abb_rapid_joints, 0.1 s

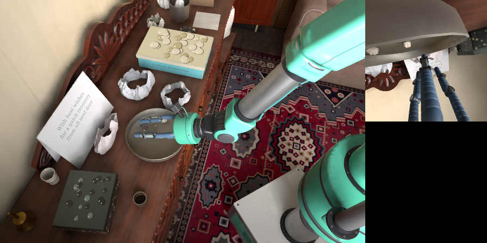R joints -50 3 53 103 0 -46 151, 517 589 84, 58 71 -39, -80 41 -45, 49. Torso joints 152. Camera 44 699 871, 47 -26 -84, -47 -88 1
MoveAbsJ [-50.3,2.8,52.7,103.4,-0.2,-45.8,150.8], vmax, fine, tool0;
g_MoveTo 49.4;
Set_torso [152.4];

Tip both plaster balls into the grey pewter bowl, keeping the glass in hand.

MoveAbsJ [-50.6,0.2,53.0,104.5,0.6,-49.2,142.2], vmax, fine, tool0;
g_MoveTo 39.3;
